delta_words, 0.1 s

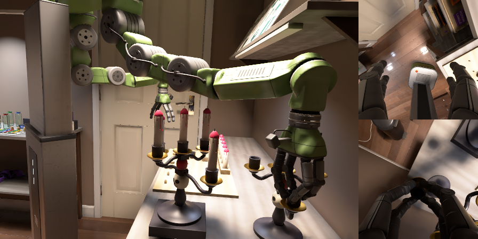R 263 240 507, 0 100 0, -40 0 91, 7, tips 19 -12 147, 18 10 148, -18 11 147, -18 -8 148. L -94 251 1480, 0 100 0, 77 0 -64, 126, tips 18 74 147, 18 -74 147, -18 -74 147, -18 74 147. Base. Camera 1217, 1 17 99, 100 -4 0

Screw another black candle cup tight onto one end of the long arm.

R away 1 cw 32 close 7t500508496i500487493m500486494r500513493 L right 0 tipaway 0 B500500500
